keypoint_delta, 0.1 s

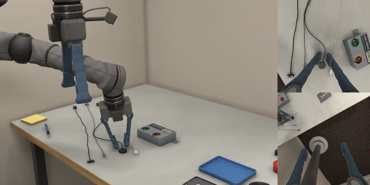R -154 246 833, 0 100 0, 39 0 -92, 124. L -82 538 1176, 6 97 22, 98 -10 17, 18. Camera 557, -1 30 96, 100 4 0

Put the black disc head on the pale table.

L500500500500500500500500500
